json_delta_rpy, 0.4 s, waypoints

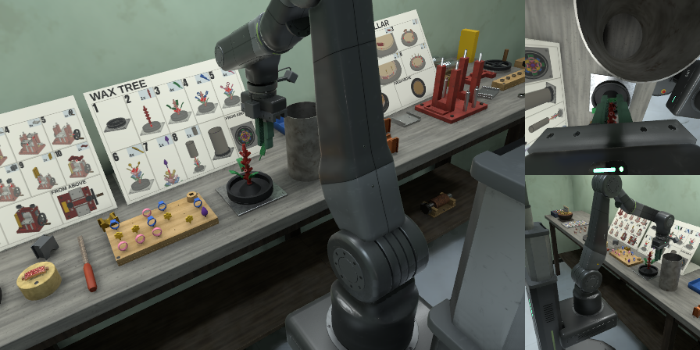R 490 -32 125, -2 7 -100, -97 -25 0, 15. Base. Camera -280 338 584, 76 -35 -54, -47 -88 -10

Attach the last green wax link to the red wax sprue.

{"arm": {"position": {"x": -5.3, "y": 16.5, "z": -26.0}, "rotation": {"roll": 1.8, "pitch": 0.6, "yaw": -12.8}, "grip": 0.00}}
